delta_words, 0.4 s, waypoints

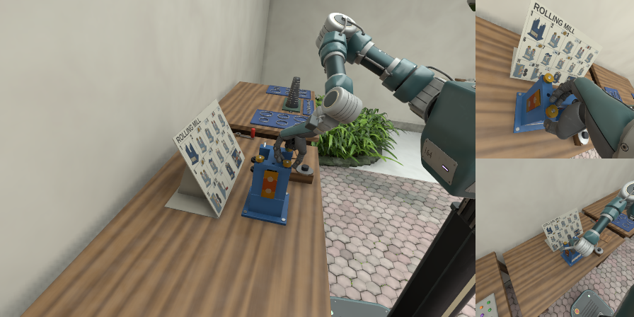R 177 378 675, 0 100 -1, -74 0 67, 34, tips 15 22 124, 24 71 125, 6 71 125, -10 40 66, -21 39 60. Base. Camera 1362, 4 49 87, 100 -8 0

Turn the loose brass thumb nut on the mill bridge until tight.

R right 1 down 1 away 1 ccw 22 tipleft 1t500500500i501501500r500500499l501500500 B500500500
